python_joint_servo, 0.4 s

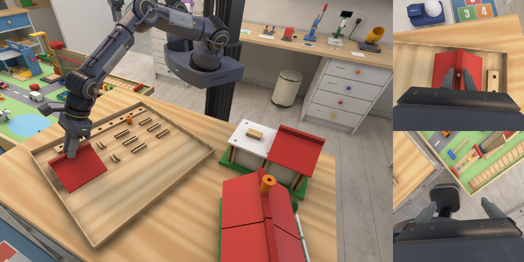R joints -9 6 -4 111 -21 67 14, 374 -243 1049, 0 0 -100, 0 -100 0, 110. L joints -1 72 -51 49 42 37 -19, 724 413 844, 44 15 -88, 32 -95 0, 24. Torso joints 527. Base. Camera 620 1011 1345, -40 -65 -65, -87 49 4
right.servo_j([-0.152, 0.098, -0.068, 1.933, -0.373, 1.167, 0.242])
right.gripper.move(0.110)
left.servo_j([-0.010, 1.255, -0.897, 0.860, 0.733, 0.649, -0.330])
left.gripper.move(0.024)
torso.move(0.527)
base.move(0.000, 0.000, 0.000)

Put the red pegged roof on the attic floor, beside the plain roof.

left.servo_j([-0.010, 1.255, -0.897, 0.862, 0.733, 0.649, -0.329])
left.gripper.move(0.000)
